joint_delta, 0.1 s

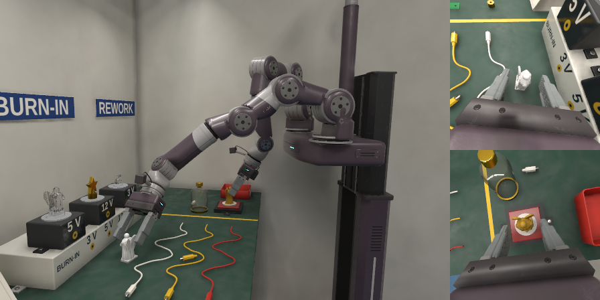R joints -44 36 39 115 42 -38 -168, 351 -42 81, 50 -9 -86, -16 -99 1, 61. L joints 3 74 39 16 118 -44 104, 650 359 57, 32 63 -71, 89 -46 -1, 61. Torso joints 787. Camera 425 1134 393, -3 -99 -13, -100 3 1

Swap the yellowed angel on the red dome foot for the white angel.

R506519506482488494507500 L504531478490497504499500
